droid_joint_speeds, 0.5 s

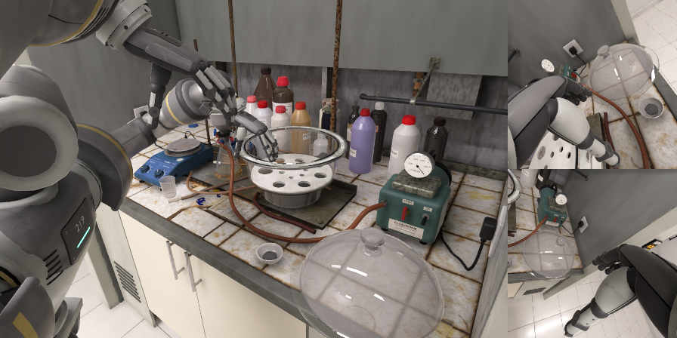R joints 154 25 -78 114 -69 101 -88, 366 5 456, 0 0 -100, 100 0 0, 81, tips 13 -10 103, 18 89 104, 3 90 105, -11 90 102, -24 88 86. L joints 21 80 17 122 98 -79 6, 467 331 246, -3 -10 -100, -88 48 -2, 81, tips 13 10 103, 18 -89 104, 3 -89 105, -11 -90 102, -24 -88 86. Torso joints 240. Camera 417 -397 574, 6 89 -45, 99 -10 -6

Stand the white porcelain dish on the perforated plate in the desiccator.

[0.00, 0.00, 0.00, 0.00, 0.00, 0.00, 0.00, 0.00, 0.000, 0.000, 0.000, 0.000, 0.000, 0.000, 0.000, 0.000, 0.000, 0.000, 0.000, 0.000, 0.000, 0.000, 0.000, 0.65, -0.01, -0.97, 0.03, -0.04, 0.29, -0.15, 0.00, 0.000, 0.000, 0.000, 0.000, 0.000, 0.000, 0.000, 0.000, 0.000, 0.000, 0.000, 0.000, 0.000, 0.000, 0.000, 0.001]
